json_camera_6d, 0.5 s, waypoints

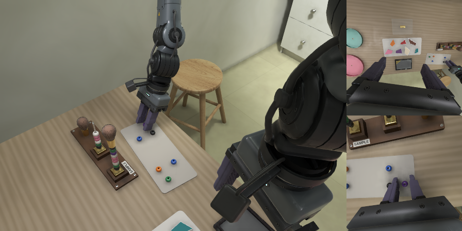R -91 23 1010, -32 82 48, -62 -56 54, 30. L 95 128 412, -17 65 74, -44 -72 53, 94. Base. Camera 759, 0 -70 -71
{"right": {"position": [-0.091, 0.023, 1.010], "rotation": [-0.711, 0.120, -0.693, -0.624, -0.563, 0.542], "gripper": 0.030}, "left": {"position": [0.095, 0.128, 0.412], "rotation": [-0.881, 0.239, -0.409, -0.443, -0.720, 0.534], "gripper": 0.094}, "base": [0.000, 0.000, 0.000]}

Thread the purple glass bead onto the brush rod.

{"right": {"position": [-0.092, 0.019, 1.005], "rotation": [-0.711, 0.120, -0.692, -0.623, -0.563, 0.542], "gripper": 0.013}, "left": {"position": [0.095, 0.128, 0.412], "rotation": [-0.881, 0.239, -0.409, -0.443, -0.720, 0.534], "gripper": 0.094}, "base": [0.000, 0.000, 0.000]}
